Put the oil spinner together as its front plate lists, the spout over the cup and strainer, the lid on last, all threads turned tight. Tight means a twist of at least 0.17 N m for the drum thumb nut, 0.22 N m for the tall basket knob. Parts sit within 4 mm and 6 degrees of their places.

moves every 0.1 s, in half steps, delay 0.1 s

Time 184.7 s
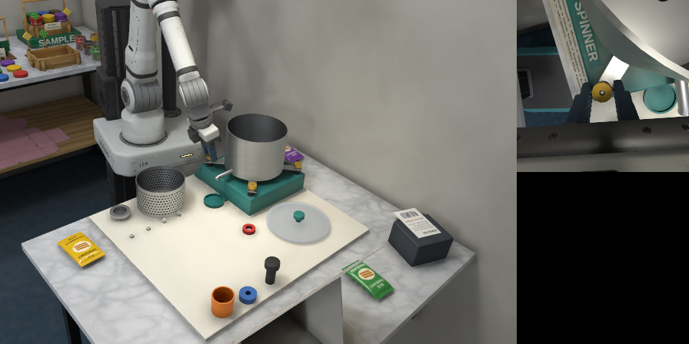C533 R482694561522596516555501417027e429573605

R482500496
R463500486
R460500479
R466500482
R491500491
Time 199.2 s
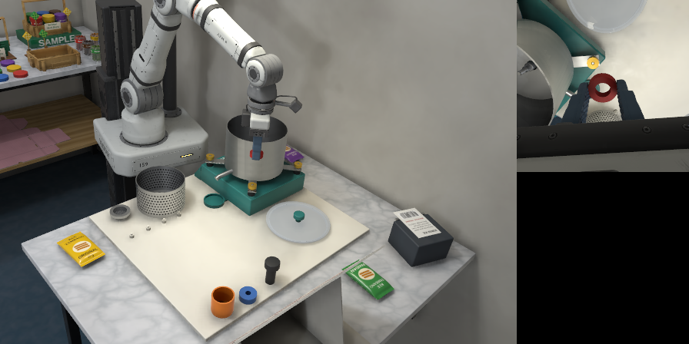C533 R512662523500600499498499400034e449582588

R503484609
R503508611
R504530605
R503562581
R502584555
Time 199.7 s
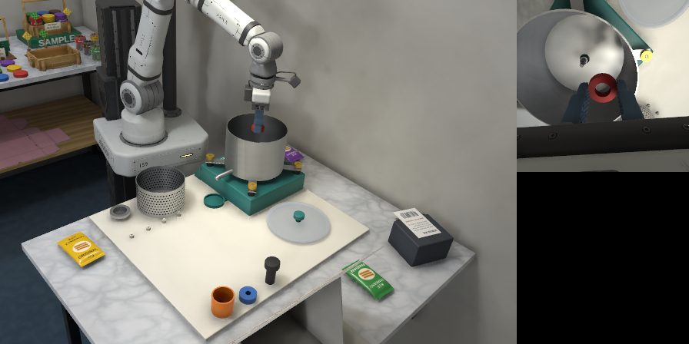C533 R513661551500600499498499400034e441576603

R501586528
R501570510
R500540502
hold
hold
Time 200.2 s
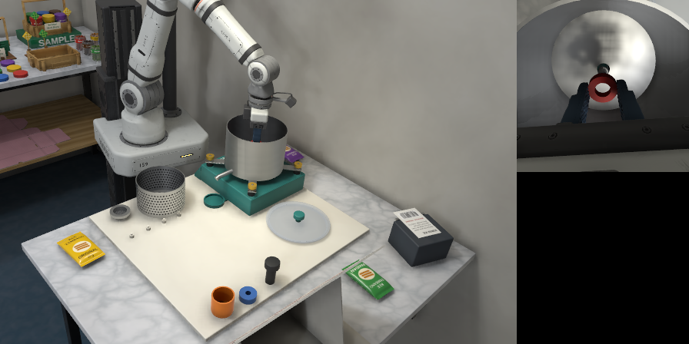C533 R514679559500600500498500400034e445577602

hold
hold
hold
R498524500
R498550498
